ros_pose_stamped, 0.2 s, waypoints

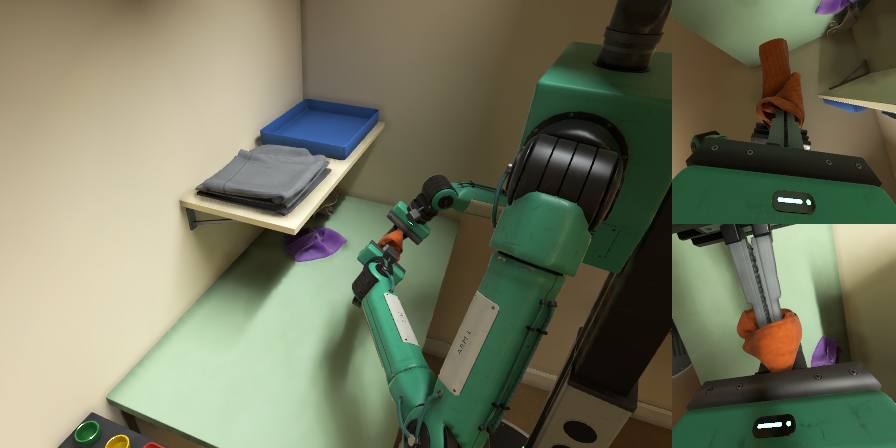R 438 -41 237, 49 37 -79, 83 7 55, 14. L 413 -4 258, 26 -92 -28, 83 7 55, 3. Base. Camera 63 836 953, 43 -71 -56, -85 -53 2
right_pose: {position: {x: 0.4384, y: -0.0412, z: 0.2369}, orientation: {x: 0.604, y: 0.728, z: 0.316, w: 0.075}}
right_gripper: {position: 0.0140}
left_pose: {position: {x: 0.4128, y: -0.0040, z: 0.2576}, orientation: {x: 0.650, y: 0.465, z: -0.204, w: 0.566}}
left_gripper: {position: 0.0027}
base: {forward: 0.0000, left: 0.0000, turn_left: 0.000}

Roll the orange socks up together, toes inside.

right_pose: {position: {x: 0.4380, y: -0.0404, z: 0.2373}, orientation: {x: 0.604, y: 0.728, z: 0.317, w: 0.074}}
right_gripper: {position: 0.0116}
left_pose: {position: {x: 0.4129, y: -0.0052, z: 0.2576}, orientation: {x: 0.650, y: 0.464, z: -0.204, w: 0.566}}
left_gripper: {position: 0.0042}
